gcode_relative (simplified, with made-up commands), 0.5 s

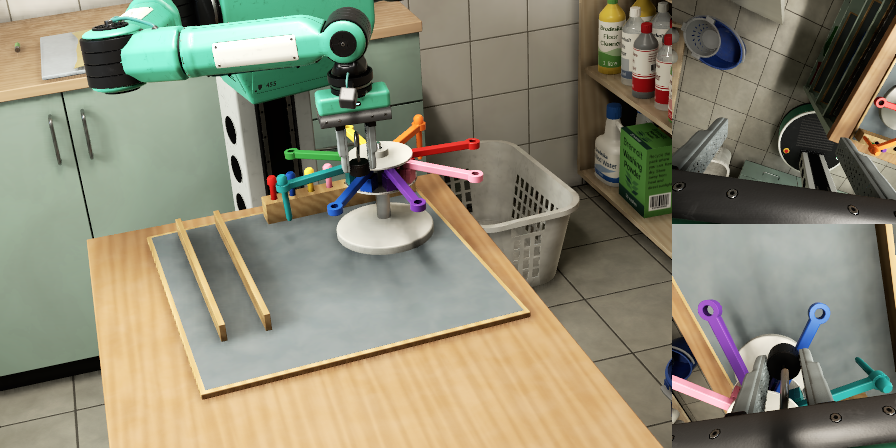R 643 -137 1060, 1 0 -100, -31 -95 -1, 31. L 569 348 1238, 0 0 -100, 0 -100 0, 110. Base. Camera 2109 -819 1794, -81 35 -46, 44 89 -9

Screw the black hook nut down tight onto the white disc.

T1 G91 G1 X-64.9 Y56.9 Z12.7 A-0.2 B-0.1 C55.2 S21.0
